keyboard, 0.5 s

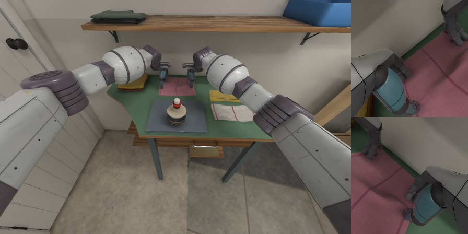R 108 479 788, 0 100 0, -12 0 99, 25, tips 22 36 153, 30 82 155, 6 82 154. L -85 478 802, -1 100 0, -20 0 -98, 68, tips 21 -14 153, 30 -102 155, 5 -102 154. Base. Head 2 46. Camera 1240, 0 72 70, 100 0 0

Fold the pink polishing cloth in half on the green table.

R> x1 L> f1 x4 thumb 0 -3 0 index 0 2 0 middle 0 1 0
